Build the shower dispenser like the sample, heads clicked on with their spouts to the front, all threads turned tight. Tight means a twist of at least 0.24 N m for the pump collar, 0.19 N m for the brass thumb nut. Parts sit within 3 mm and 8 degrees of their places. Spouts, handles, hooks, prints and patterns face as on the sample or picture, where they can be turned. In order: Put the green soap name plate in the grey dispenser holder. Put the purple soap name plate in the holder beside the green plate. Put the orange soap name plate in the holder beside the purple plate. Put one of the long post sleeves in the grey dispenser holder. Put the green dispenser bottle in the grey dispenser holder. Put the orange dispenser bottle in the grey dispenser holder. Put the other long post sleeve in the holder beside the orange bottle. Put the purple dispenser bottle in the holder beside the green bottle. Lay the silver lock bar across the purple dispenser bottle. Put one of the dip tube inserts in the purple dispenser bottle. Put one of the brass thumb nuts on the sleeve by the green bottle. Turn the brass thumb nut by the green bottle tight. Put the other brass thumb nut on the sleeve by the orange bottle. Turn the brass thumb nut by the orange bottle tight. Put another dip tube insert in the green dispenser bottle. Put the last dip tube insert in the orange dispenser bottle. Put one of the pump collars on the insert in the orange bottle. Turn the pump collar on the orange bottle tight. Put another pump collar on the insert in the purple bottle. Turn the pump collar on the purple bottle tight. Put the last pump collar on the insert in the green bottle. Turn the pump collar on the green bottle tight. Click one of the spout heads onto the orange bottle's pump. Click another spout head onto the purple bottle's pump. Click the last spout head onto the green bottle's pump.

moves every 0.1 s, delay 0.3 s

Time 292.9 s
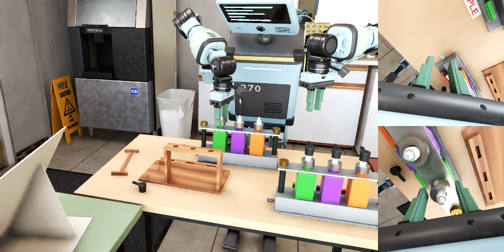C521 R529609549499600500447500415049e496521610 L604588522500600500411500454027e669532564

R500501500500458500500e467534495
R499501500500449500500e466539495
R499500499500447500500
R500499500500446500500
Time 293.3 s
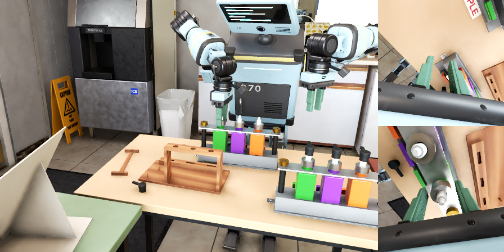C521 R529609549499600500477500403049e489528609 L604588522500600500411500454027e669533564

R501500500500446500500e494510499
R500500500501446500500
R500500500501446500500
R500500500500446500500e495510499
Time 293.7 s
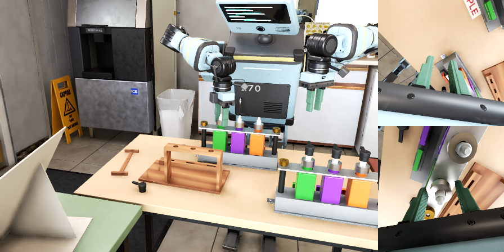C521 R528609549499600499554500416049e483537608 L604588522500600500411500454027e669532564

R500500500500446500500
R500500500500446500500e496509499
R500501500500446500500
R501500500500446500500e498506499
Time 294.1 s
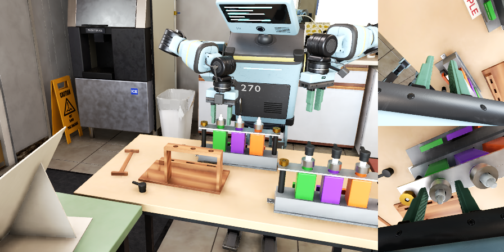C521 R528609549499600500598501480049e481542607 L604588522500600500411500454027e669533564

R500501500501446500500
R500500500500446500500
R500501500500446500500e498507499
R500499500500446500500
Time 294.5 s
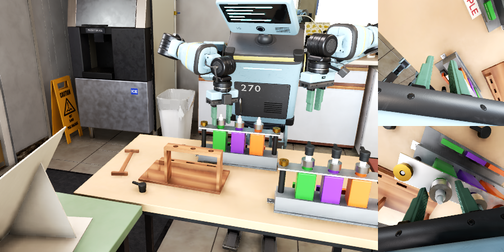C521 R529609548499600500582501557049e479545606 L604588522500600500411500454027e669532564

R500499500500446500500e499505499
R500500500500446500500
R500500500500446500500e499505499
R500501500500446500500
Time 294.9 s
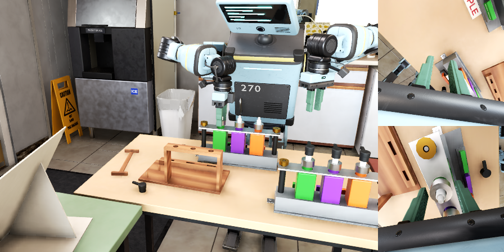C521 R529609549500600500516500599049e478548606 L604588522500600500411500454027e669533564

R500501500500446500500
R500500500500446500500e499506499
R500500500500446500500
R500500500500446500500e499504500
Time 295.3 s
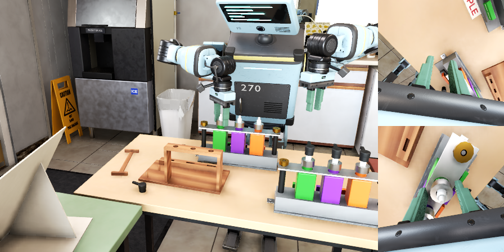C521 R529609549499600500439500580049e478552606 L604588522500600500411500454027e669532564

R500501500500446500500
R500499500500446500500e499503500
R500499500500450500500
R500500500500469500500
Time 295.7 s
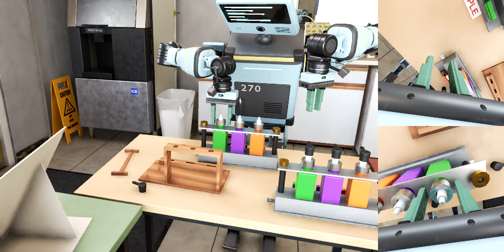C521 R529609549499600500401499512049e477554605 L604589522500600500411500454027e669533564

R500501500500488500500
R500500500
hold
R500500500500501500483
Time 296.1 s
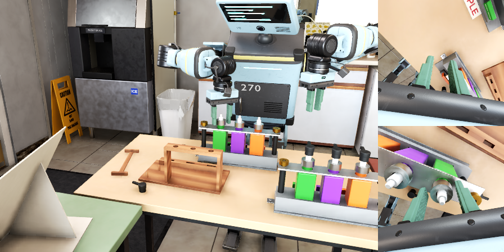C521 R529609548499600500407499464049e477555605 L604588522500600500411500454027e669532564

hold
hold
R500500500
hold
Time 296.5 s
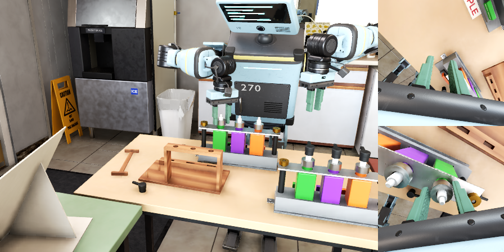C521 R529609549499600500407499464036e477555605 L604588522500600500411500454027e669532564

R500500500500500500496
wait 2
R500500500500522500500
R500500500500544500500e501494501 Le499500500
R500500500500553500500
R500500500500554500500e501494501
R500500500500554500500
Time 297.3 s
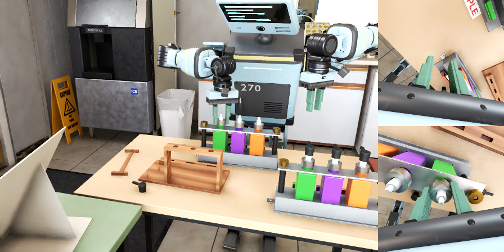C521 R528609549499600500400499495035e477554605 L604588522500600500411500454027e669532564

R501500500500554500500e501494501
R501500500500554500500
R501501500500554500500e501494501
R501501500500554500500
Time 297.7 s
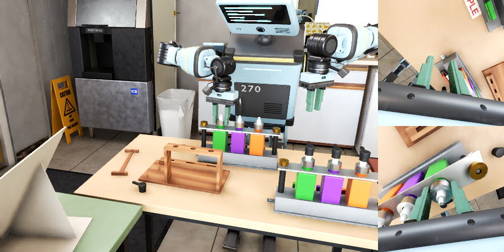C521 R528609549499600500427499568035e478552606 L604588522500600500411500454027e669532564

R501500500500555500500e502492501
R501501500500554500500
R501501500500554500500
R501501499500554500500e502493501
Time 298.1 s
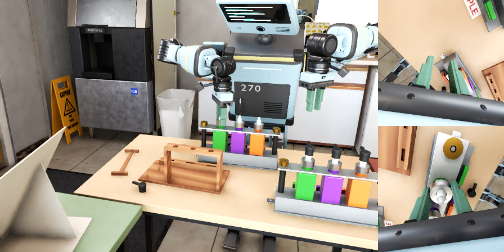C521 R528609549499600500499500600035e478549606 L604588522500600500411500454027e669532564

R501501499500554500500
R501501499500554500500e503492501
R500501499500554500500
R500501499500554500500e502492502
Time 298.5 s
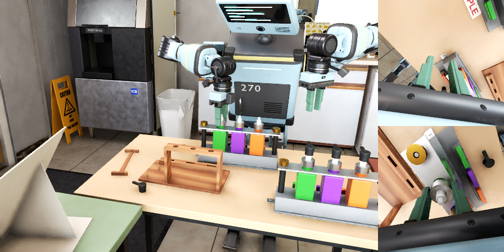C521 R528609549499600500571501570035e479546606 L604588522500600500411500454027e669532564

R500501499499554500500
R500501499499554500500e503492501
R500501499500554500500
R500501499500554500500e505490501
